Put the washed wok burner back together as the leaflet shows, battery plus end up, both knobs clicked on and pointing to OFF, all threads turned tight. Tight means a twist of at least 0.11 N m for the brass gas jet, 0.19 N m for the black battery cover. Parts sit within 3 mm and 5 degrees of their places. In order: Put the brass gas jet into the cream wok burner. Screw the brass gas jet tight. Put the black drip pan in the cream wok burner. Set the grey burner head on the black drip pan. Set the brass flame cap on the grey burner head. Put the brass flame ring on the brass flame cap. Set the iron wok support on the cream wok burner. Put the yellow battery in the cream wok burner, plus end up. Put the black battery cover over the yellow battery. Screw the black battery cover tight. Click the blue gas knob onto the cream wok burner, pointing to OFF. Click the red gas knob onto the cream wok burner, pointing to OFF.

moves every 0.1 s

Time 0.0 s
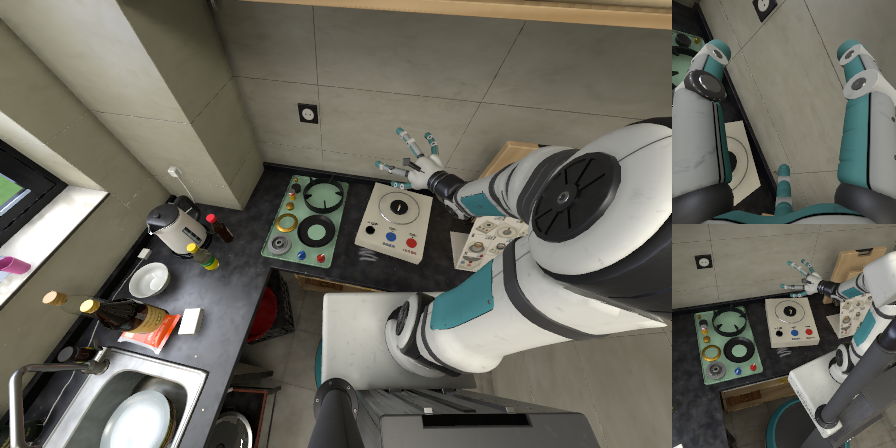C558 R551622386467529590594503533158t500410647i585472647m553573647r447573647l415472647e544529266

R501499499
Ri502499499l498499499
Ri510497495l490497495
Ri519494490l481494490
R500500500i518494489l482494489
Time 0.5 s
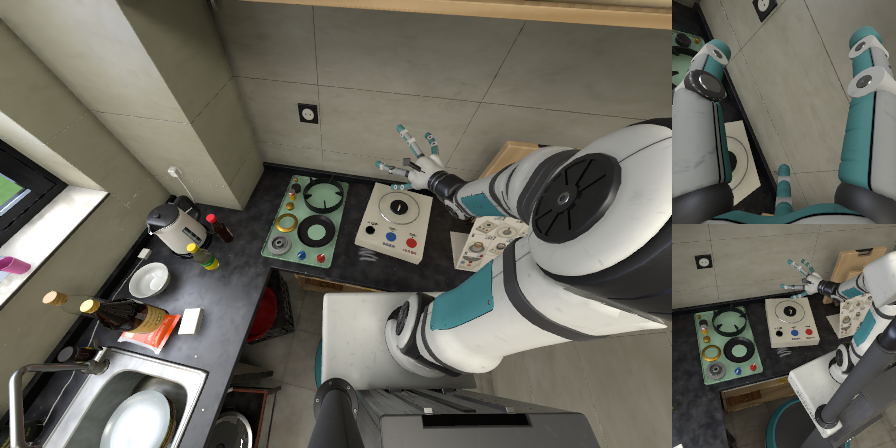C558 R551622385467529590594502533158t500410647i600467640m553573647r447573647l400467640e544529266

Ri517495487l483495487
hold
Ri509497492l491497492
hold
Ri504499496l496499496
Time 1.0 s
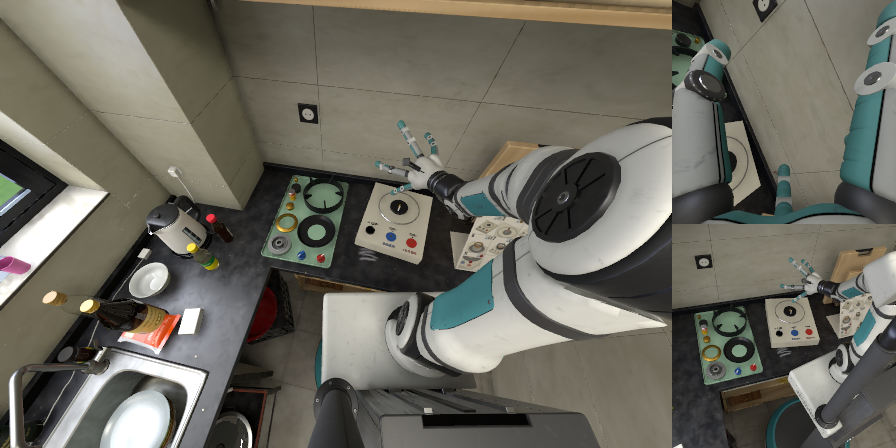C558 R551622386467529590594502533158t500410647i611464631m553573647r447573647l389464631e544529266

Ri502499498l498499498 B503503503
B509512511
B518525522
B525536532
B531543539
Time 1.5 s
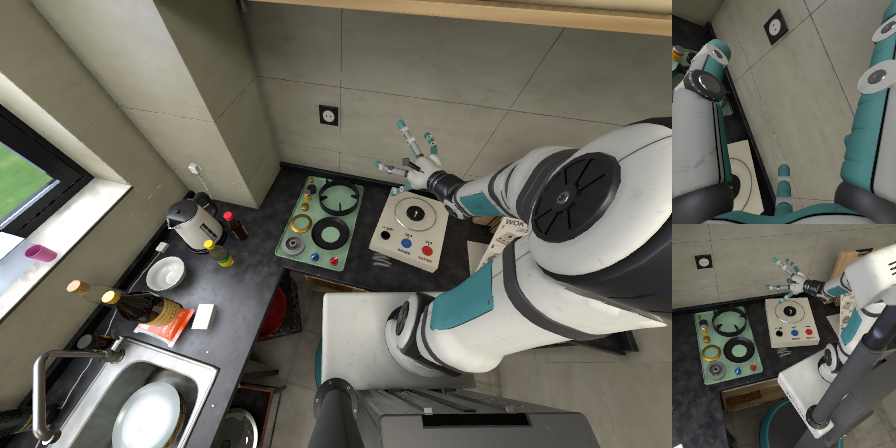C558 R550622386467529590594503534158t500410647i613463629m553573647r447573647l387463629e546529265

B533547542
B533547542
B531544539
B526536533
B519526525
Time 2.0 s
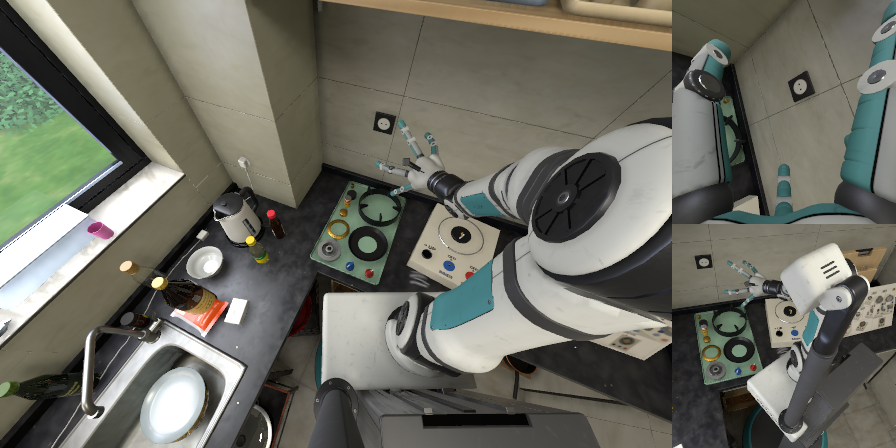C559 R551622385468530590594502533158t500410647i613463629m553573647r447573647l387463629e547529264

B510514514
hold
hold
R502499499
hold
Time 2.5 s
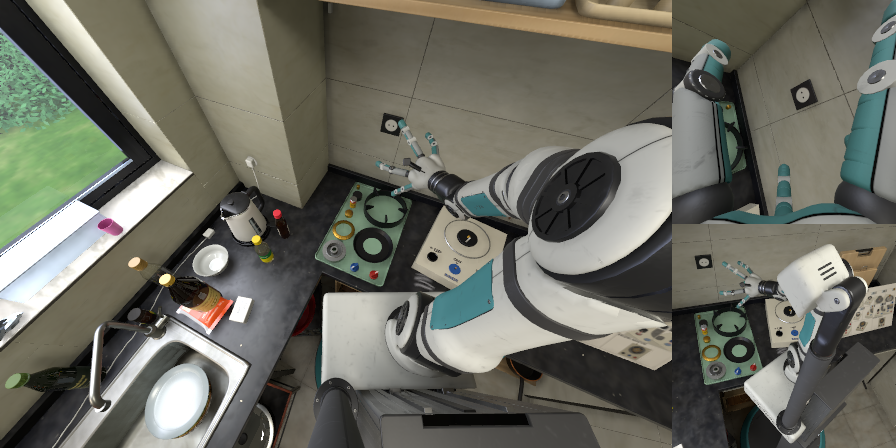C558 R551622386467529590594503533158t500410647i613463629m553573647r447573647l387463629e544529266

hold
hold
hold
hold
R501501499
R501505499e500505500
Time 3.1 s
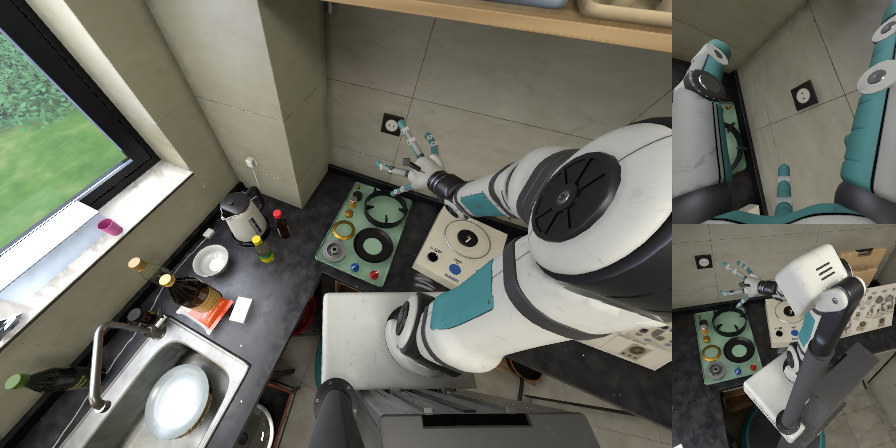C558 R551622386467529590594502533158t500410647i613463629m553573647r447573647l387463629e544529266

R501511500e500512499
R500516500e499518499
R500521500e500520501
R501525499e502521505
R501525499e502521505
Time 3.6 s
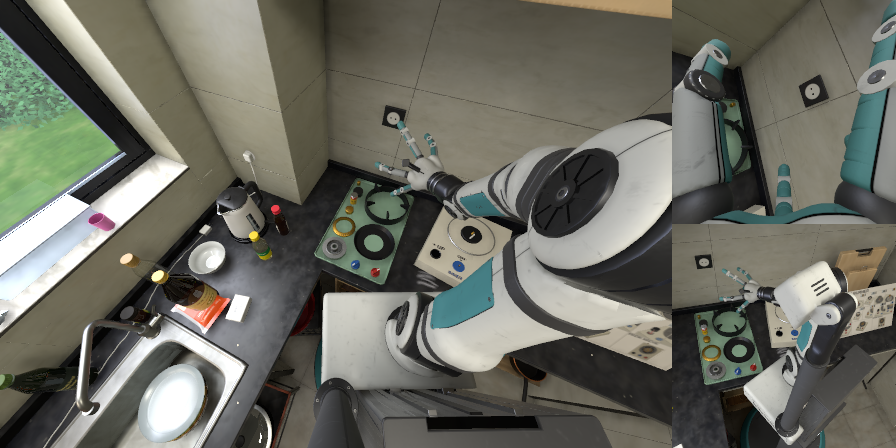C558 R551624386467529590594502533158t500410647i613463629m553573647r447573647l387463629e545529267

R501522500e501521502
R500520500e500521499
R500519499e499521499
R501520499e500520500
R501519499e500520499
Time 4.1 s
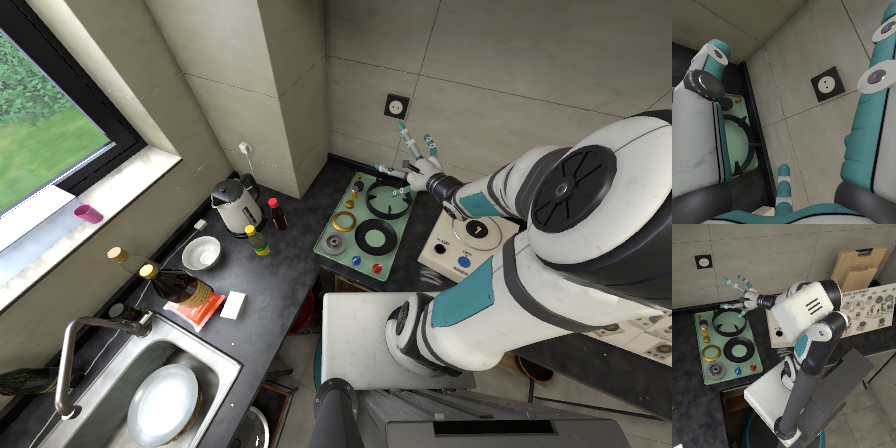C558 R551624386467529590594502533158t500410647i613463629m553573647r447573647l387463629e545529268

R501519500e500520499
R500520499e500521500
R500520499e500521500
R501519499e500520499
R501519500e500520500
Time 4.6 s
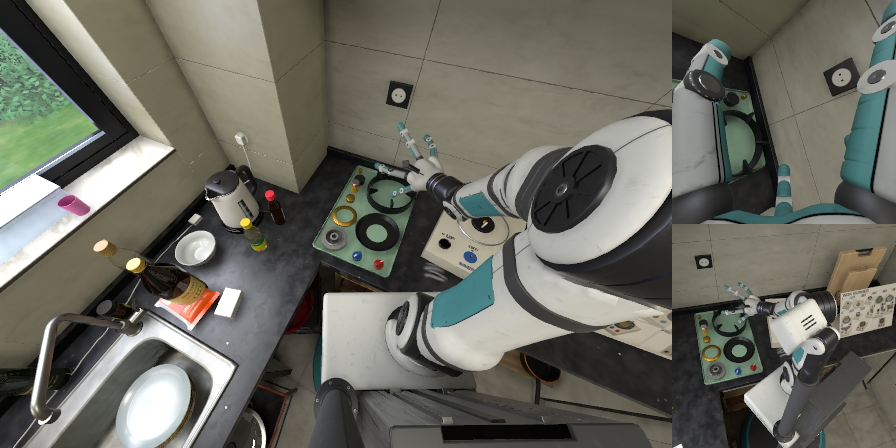C558 R551624386467529590594502533158t500410647i613463629m553573647r447573647l387463629e545530268

R501519500e500520499
R500520500e500521499
R501519499e499521498
R501516499e498521495
R501511499e498517494
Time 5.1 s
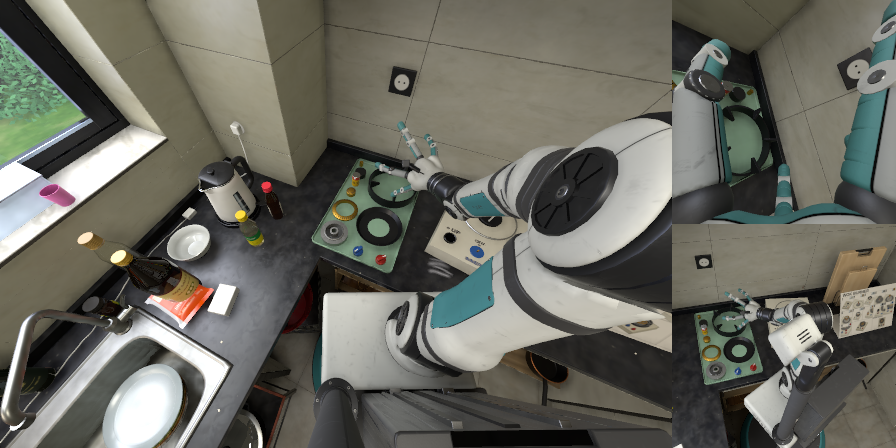C558 R551623386467529590594502533158t500410647i613463629m553573647r447573647l387463629e545529267

hold
hold
hold
hold
hold
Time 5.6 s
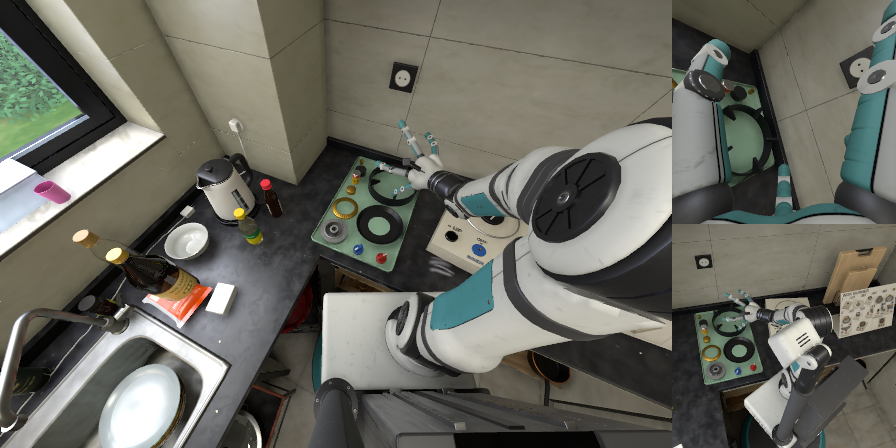C558 R551622386467529590594502533158t500410647i613463629m553573647r447573647l387463629e544529266

R499501503499499500500t500501500m499499500r501499500
R497503506498498500500t500505500m497496500r503496500
R496504508497498500500t500508500m496494500r504494500
R496504508496497500500t500510500m495493500r505493500
R495504509495497500500t500510500m494492500r506492500
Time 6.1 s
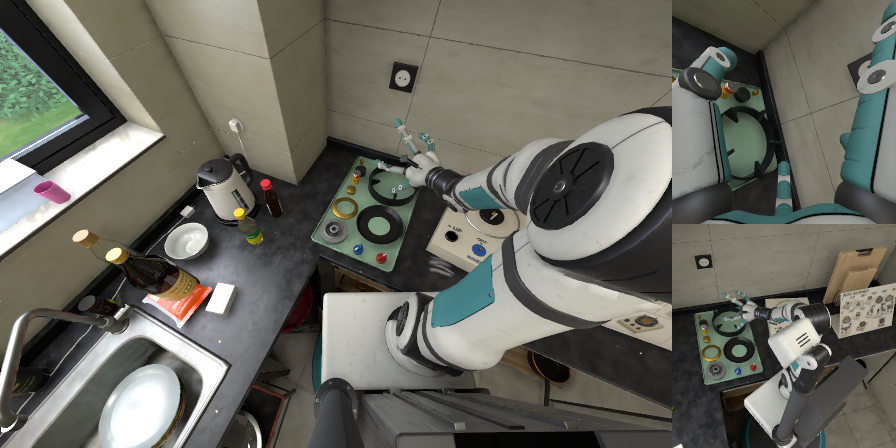C558 R549624389464533587593504537147t500419647i613463629m548566647r452566647l387463629e546529269

R495505511495497500500t500508500m494492500r506492500
R494506513495496500500t500506500m494491500r506491500
R494506514494496500500t500505500m494491500r506491500
R494507514494497499500t500505500m494491500r506491500
R493507513494497499500t500506500m493491500r507491500
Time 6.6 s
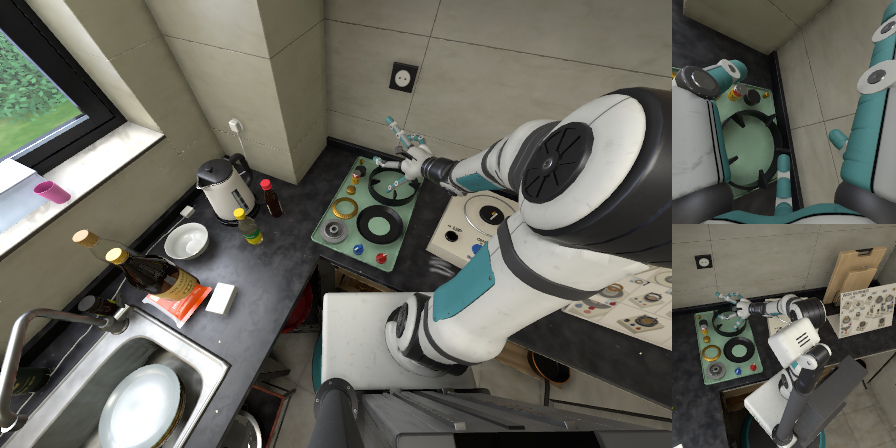C558 R546628396459542581591507542118t500430647i613463629m539553647r461553647l387463629e547530276

R494507513494497499500t500507500m493491500r507491500
R495507514495497498500t500508500m493491500r507491500
R494507514495497498500t500509500m493491500r507491500
R494507514494498498500t500509500m493491500r507491500
R495507514494498498500t500508500m493491500r507491500
